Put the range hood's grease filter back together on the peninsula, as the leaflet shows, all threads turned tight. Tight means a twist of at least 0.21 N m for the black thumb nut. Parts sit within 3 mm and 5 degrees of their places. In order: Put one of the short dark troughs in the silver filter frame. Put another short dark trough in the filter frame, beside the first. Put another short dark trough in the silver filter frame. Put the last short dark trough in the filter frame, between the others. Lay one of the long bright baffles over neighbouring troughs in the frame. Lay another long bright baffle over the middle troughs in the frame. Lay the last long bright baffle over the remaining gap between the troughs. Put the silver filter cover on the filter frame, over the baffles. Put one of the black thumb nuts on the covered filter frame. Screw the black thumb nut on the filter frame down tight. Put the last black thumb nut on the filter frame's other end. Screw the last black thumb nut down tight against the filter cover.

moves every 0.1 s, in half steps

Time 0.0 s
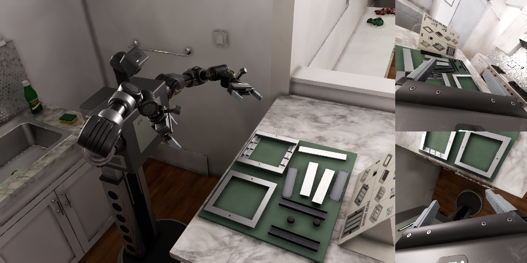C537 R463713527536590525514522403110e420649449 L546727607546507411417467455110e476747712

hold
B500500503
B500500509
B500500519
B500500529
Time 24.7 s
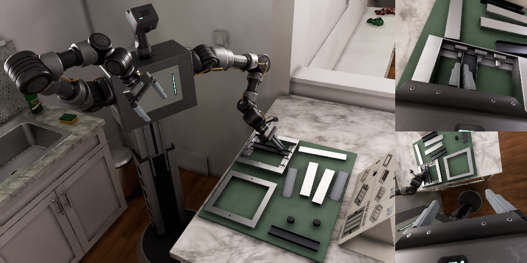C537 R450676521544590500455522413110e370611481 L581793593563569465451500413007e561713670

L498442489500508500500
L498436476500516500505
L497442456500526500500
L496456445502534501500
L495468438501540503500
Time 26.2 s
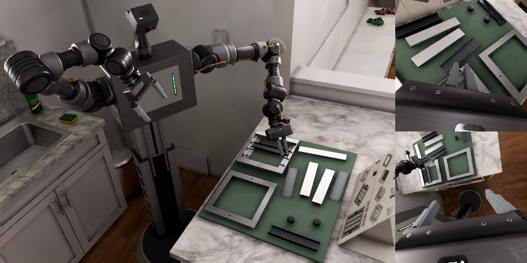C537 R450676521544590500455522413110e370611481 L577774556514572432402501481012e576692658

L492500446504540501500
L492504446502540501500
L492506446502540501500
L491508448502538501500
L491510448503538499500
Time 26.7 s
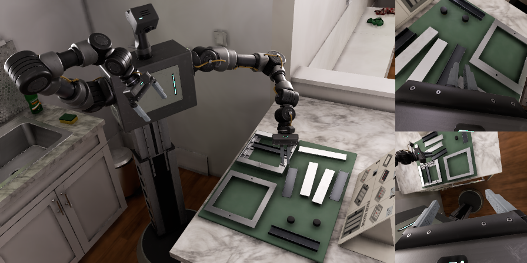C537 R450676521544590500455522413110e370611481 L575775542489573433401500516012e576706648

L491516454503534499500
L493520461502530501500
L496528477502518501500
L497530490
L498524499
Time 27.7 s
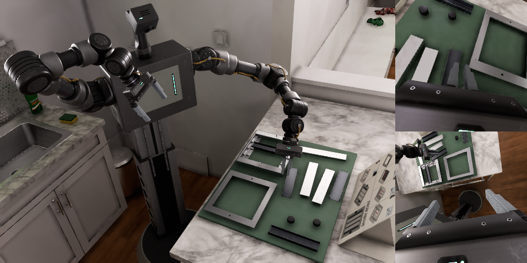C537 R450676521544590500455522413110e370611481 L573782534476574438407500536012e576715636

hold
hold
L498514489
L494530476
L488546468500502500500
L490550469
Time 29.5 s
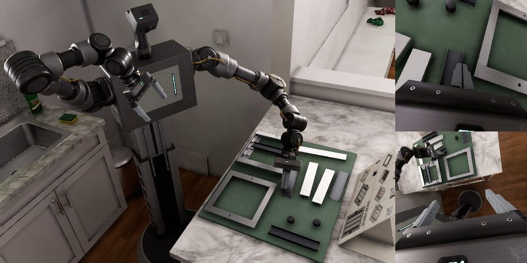C537 R450676521544590500455522413110e370611481 L571795526476574438407500536001e573725627

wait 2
L500482500
L501462504500498500500
L503444514498490499500
L504440529500482500500
L510446548500472500500
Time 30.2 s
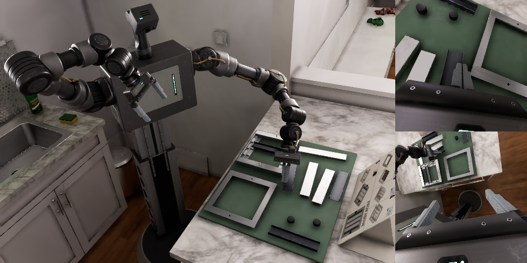C537 R450676521544590500455522413110e370611481 L571786529480574436405500530001e575720633

L512458560500464500500
L512472566500460500500
L513478564500462500500
L513484564500462500500
L513486562498460499500
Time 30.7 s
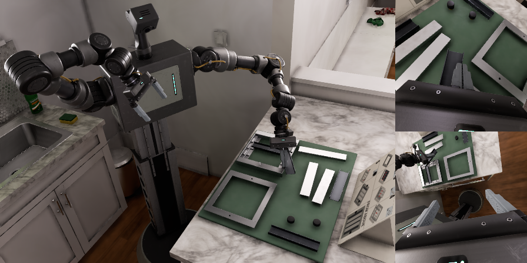C537 R450676521544590500455522413110e370611481 L575778545502574433400500498001e575707651

L513490564500460500500
L512492566500460500500
L512494566500462500500
L513496569500460500500
L513498569500460500500
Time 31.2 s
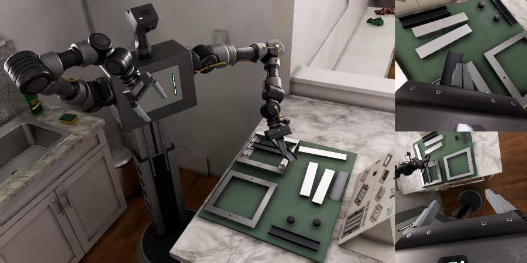C537 R450676521544590500455522413110e370611481 L578776562525574438407500463001e575692659

L511500568500460500500
L511502568500460500500
L513502569500460500500
L513504571500460500500
L511506568500462500500
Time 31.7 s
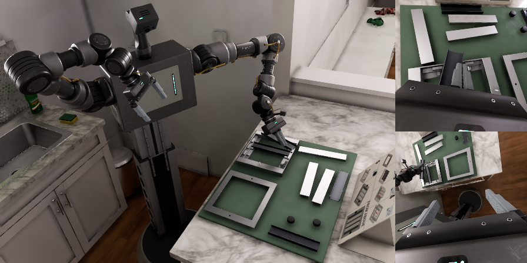C537 R450676521544590500455522413110e370611481 L581777579544574450425499434001e576684660

L513512571501460498500
L511514568501462498500
L508524560500466500500
L506532547500474500500
L503538527500484500500
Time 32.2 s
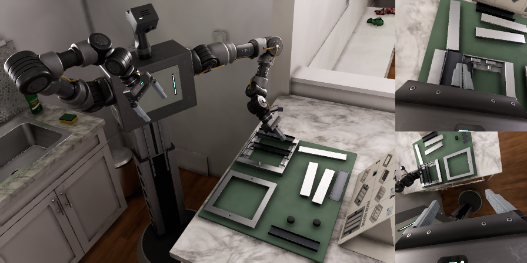C537 R450676521544590500455522413110e370611481 L584782595557574465448499414001e574689664

L503534510
L500524500
L501512498
hold
hold
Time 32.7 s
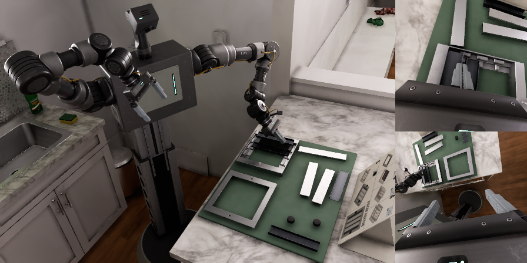C537 R450676521544590500455522413110e370611481 L584787596558574467451500413001e571695666

hold
hold
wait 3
L497510501
L497522501
L497528501
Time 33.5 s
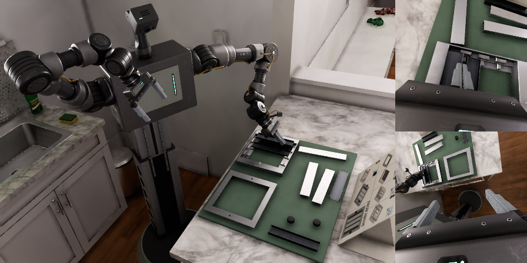C537 R450676521544590500455522413110e370611481 L584790596558574467451500413001e570697667

L498526499501500498500
L500520500
L500516500
L500510500
L498506499
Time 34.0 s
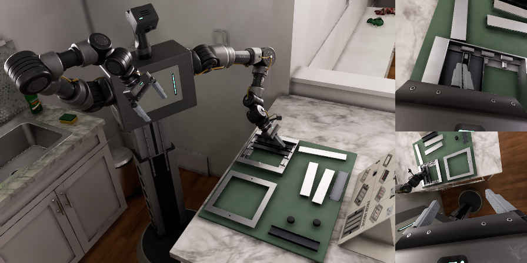C537 R450676521544590500455522413110e370611481 L584794596559574467451500413001e567703668

hold
hold
L502500501500500500500
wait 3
L500500500500500500510
L499500502500500500508
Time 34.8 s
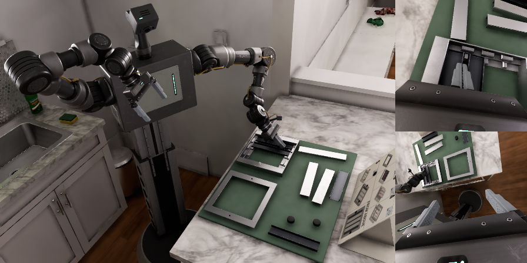C537 R450676521544590500455522413110e370611481 L584794596558574467451500413001e567703668

hold
hold
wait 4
L500500500500500500493
hold
hold
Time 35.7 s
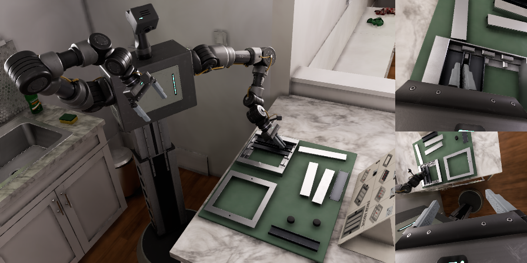C537 R450676521544590500455522413110e370611481 L584795596558574467451500413006e567703668

hold
hold
hold
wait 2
L500484500
L498470499
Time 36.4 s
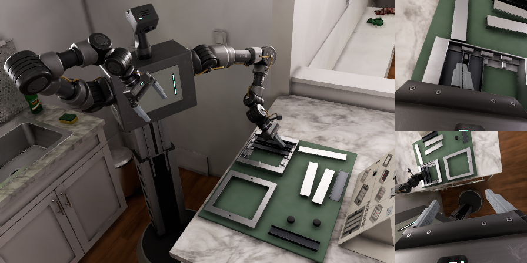C537 R450676521544590500455522413110e370611481 L584793596559574467451500413001e567702668

L499464497
L499468497
L500480500
L500488500
hold
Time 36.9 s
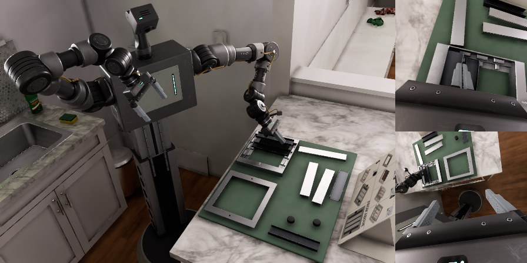C537 R450676521544590500455522413110e370611481 L584787596558574467451500413001e570696666

hold
hold
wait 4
L499510502
L499520502500498500500
L497528501
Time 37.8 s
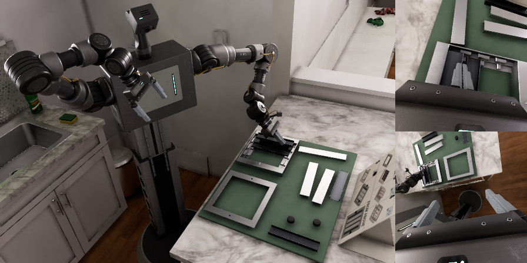C537 R450676521544590500455522413110e370611481 L584790596559574467451500413001e569698667

L498526499
L500522500
L500516500
L500510500
L500506500
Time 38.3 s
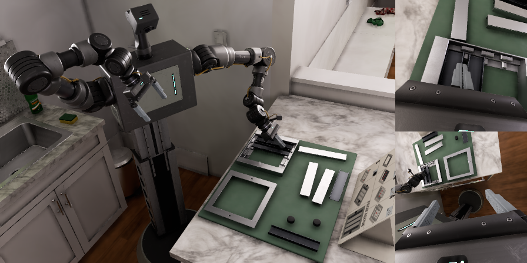C537 R450676521544590500455522413110e370611481 L584794596559574468451500413001e567703668

hold
hold
hold
L499500502500500500510
L499500502500500500508
hold
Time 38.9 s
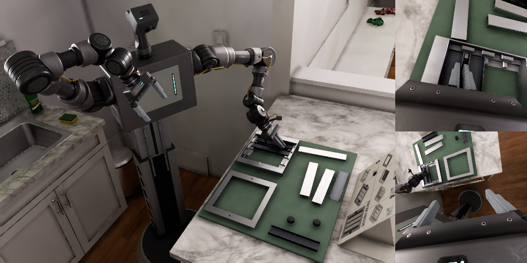C537 R450676521544590500455522413110e370611481 L584795596559574467451500413011e567704668

hold
hold
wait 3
L500480500
L499460497
L499444480
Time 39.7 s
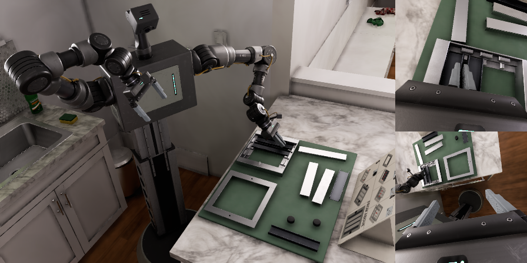C537 R450676521544590500455522413110e370611481 L584791596559574467451500413007e568700667

L498438459500500500505
L495442426
L494456406499500497500
L495470415
L495482437
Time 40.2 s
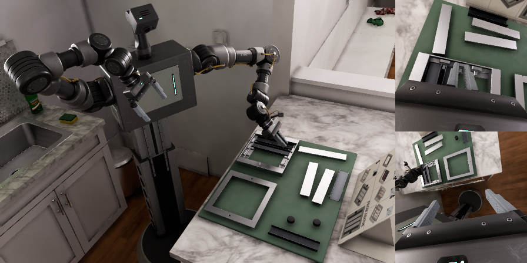C537 R450676521544590500455522413110e370611481 L583779579560573467452500412012e571702662

L496488452e514518467
L495494456e514522461
L496494458500502500500e513526452
L496496464e512528451
L497498473500500500500e508530454
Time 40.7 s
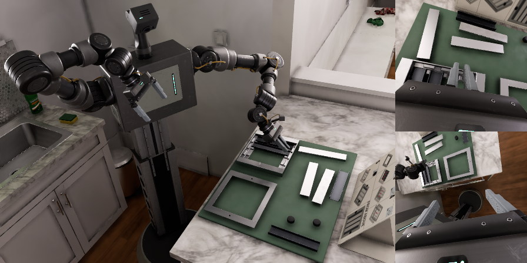C537 R450676521544590500455522413110e370611481 L582776568560573466451500413012e574708651

L499500480e505530457
L498500482e504532455
L500500483e503532452
L499500480e503530450
L499500478e506526449
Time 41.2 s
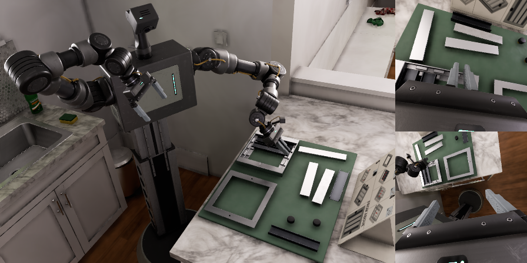C537 R450676521544590500455522413110e370611481 L582775562560573466451500413012e575715640

L498498476501500498500e508518443
L494500470500502500500e522486429
L496500471e533450421
L502498477500498500500e540428414
L504496476501498498500e534424406
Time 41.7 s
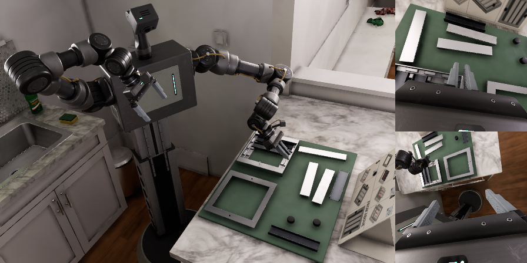C537 R450676521544590500455522413110e370611481 L581775555560572465451499413012e581709622

L501494468e523432402
L501496462e511444410
L500496460501500498500e504460420
L499496461e497474433
L495494443e492476423
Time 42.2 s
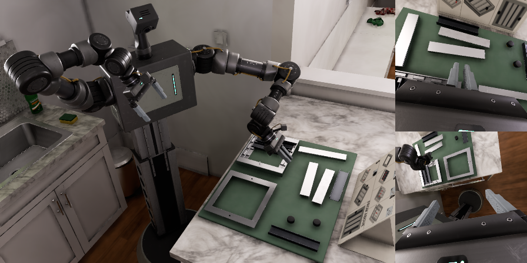C537 R450676521544590500455522413110e370611481 L581773546561571465451500413012e584696601

L493496414500500500500e483468400
L491494390499500497500e476460380
L493494378e468468390
L491494378499500497500e465486409
L493496380
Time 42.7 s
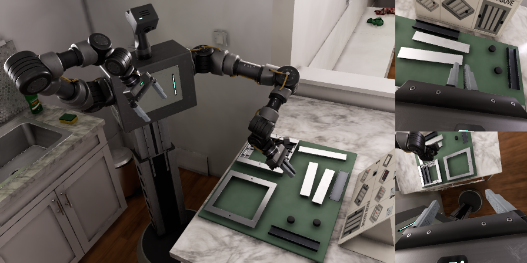C537 R450676520544590500455522413110e370611481 L579772520562570465451500413012e578689576

L491500384499502497500
L492502382
L491504384499500497500
L490504381
L490510381499502497500
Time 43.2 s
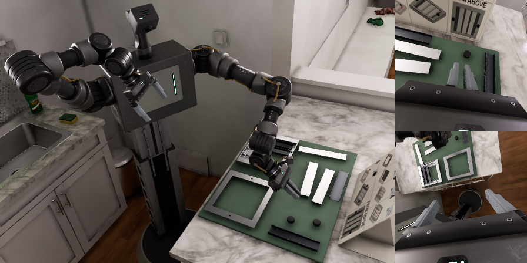C537 R450676521544590500455522413110e370611481 L578773490564569465451501413012e565691557

L491512380497502497500e429512427
L492518393e425516432
L493522408
L495530437
L497536467
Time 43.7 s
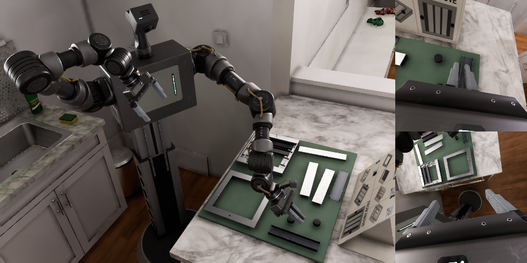C537 R450676521544590500455522413110e370611481 L576777465565567464451500413012e547696541

L499532491
L499522502
L502510505498500499500
hold
hold
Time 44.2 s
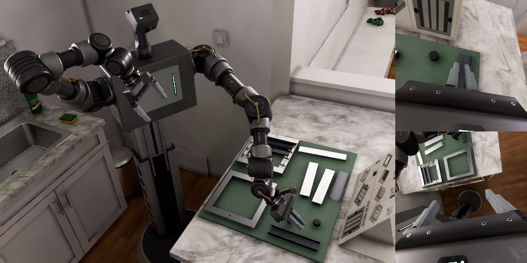C537 R450676521544590500455522413110e370611481 L576782464565567463451500413012e544700540

L498500499
hold
hold
hold
L508514495
L519530488
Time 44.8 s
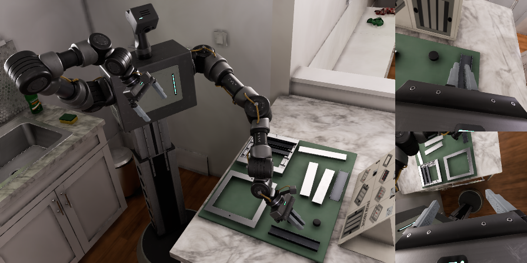C537 R450676521544590500455522413110e370611481 L576783463565567463451500413012e544700540

L526546482
L526550482
L519546488
L514534492
L506520496
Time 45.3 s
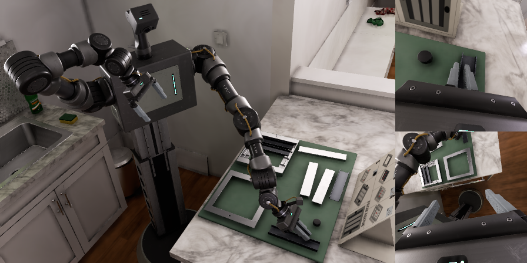C537 R450676521544590500455522413110e370611481 L582794459565567464451500413012e532712538

L503510499
hold
hold
hold
L500500500500500500488
hold
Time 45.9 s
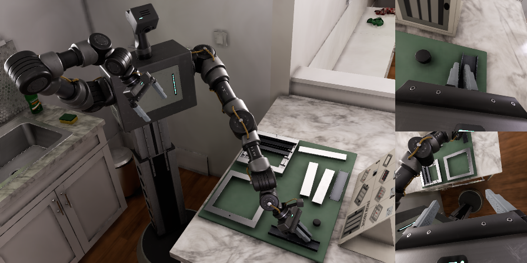C537 R450676521544590500455522413110e370611481 L582795459565567463451500413012e529714537

hold
hold
hold
hold
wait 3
Le512502507
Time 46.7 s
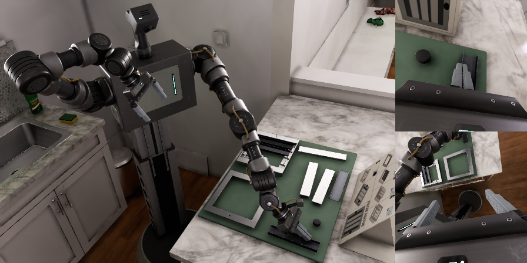C537 R450676521544590500455522413110e370611481 L582795459565567463451500413001e529714537

Le523508513
Le527510518
Le525512520
Le522516521
Le520518522
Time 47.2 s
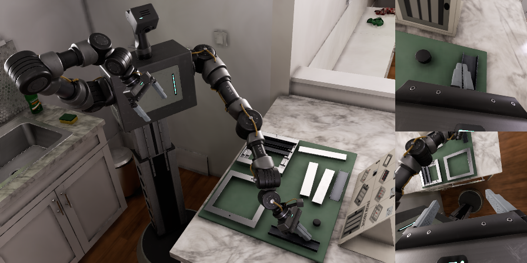C537 R450676521544590500455522413110e370611481 L582795459565567463451500413001e535716542

Le518522521
Le513524522
L500496500e511522521
L501480503e523508519
L501462504e539494521
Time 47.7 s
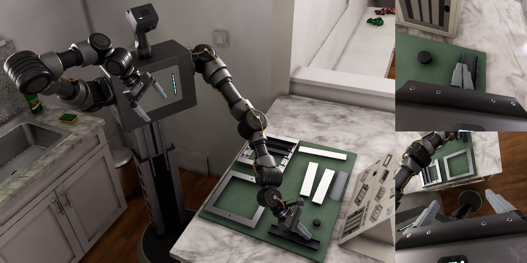C537 R450676521544590500455522413110e370611481 L582793459565567463451500413001e539721547

L508448520500500500500e561488537
L521444542
L533448572
L540458595
L539468608
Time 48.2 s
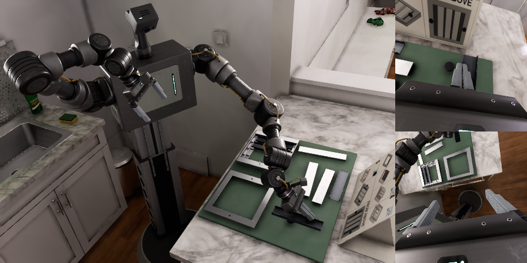C537 R450676521544590500455522413110e370611481 L588781475565567463451500413001e558719563

L535476613
L528482615
L521486616
L512488617
L505492619
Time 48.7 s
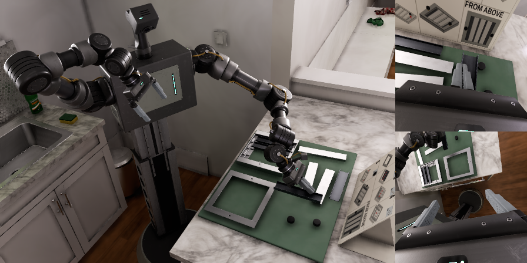C537 R450676521544590500455522413110e370611481 L594776504565567463451500413001e573720591

L499496619
L490498620
L480500618
L473502616
L463504614
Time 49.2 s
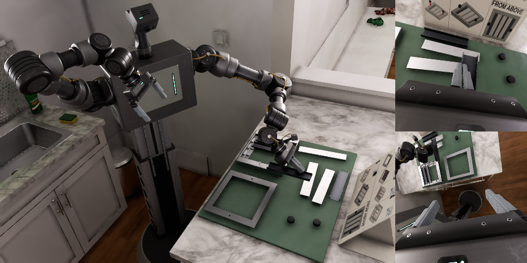C537 R450676521544590500455522413110e370611481 L590775533565567463451500413001e577718616

L458508610
L452510602
L450512595e514460543
L447514587e523446513
L444518590e519458501
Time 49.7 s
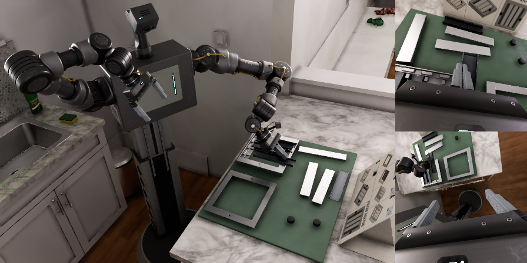C537 R450676521544590500455522413110e370611481 L578776557565566463451500413001e580710630

L444526584e504492495
L449534569e495518490
L465540545e493526478
L483544524e493528468
L498534506
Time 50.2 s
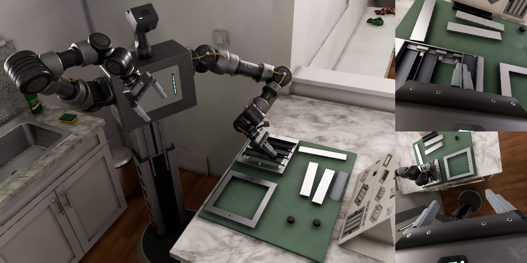C537 R450675521544590500455522413110e370611481 L569785569565567463451500413001e579712626

L500522500
L500510500
hold
hold
hold
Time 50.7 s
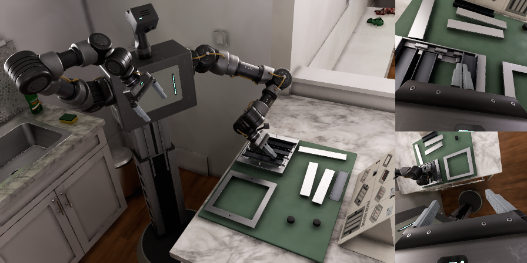C537 R450676521544590500455522413110e370611481 L569787569565567464451500413001e579714623

hold
hold
hold
hold
hold
L497512501
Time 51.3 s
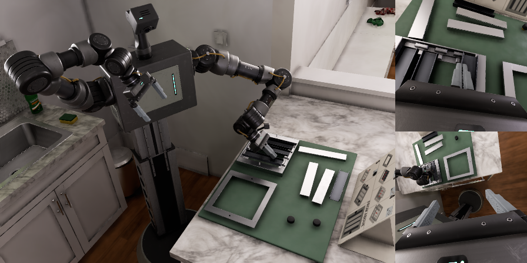C537 R450676521544590500455522413110e370611481 L569787569565567464451500413001e579714623

L497522501e498510470
L498528499e499510457
L501526498e499506457
L501522498e499506463
L500518500e499502468
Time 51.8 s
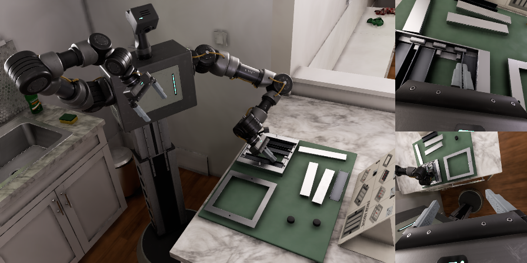C537 R450676521544590500455522413110e370611481 L568793569565567463451500413001e578716614

L500512500e501498475
L499506502e502496484
hold
hold
L500500500
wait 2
L500500500500500500510
